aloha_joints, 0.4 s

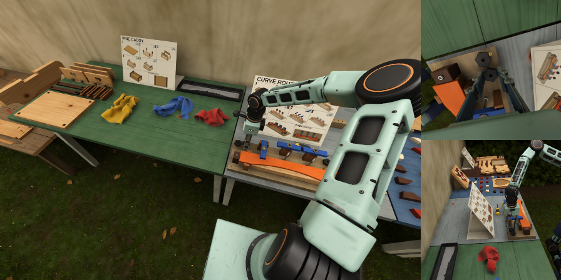R joints 24 61 51 100 -61 52 -34, 523 112 849, 0 0 -100, 100 -1 0, 35. Torso joints 401. Base. Camera -8 155 1529, 58 16 -79, 27 -96 0
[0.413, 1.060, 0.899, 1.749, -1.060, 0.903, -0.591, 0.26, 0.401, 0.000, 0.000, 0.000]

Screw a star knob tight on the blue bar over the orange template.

[0.415, 1.055, 0.902, 1.751, -1.056, 0.906, -0.593, 0.18, 0.401, 0.000, 0.000, 0.000]
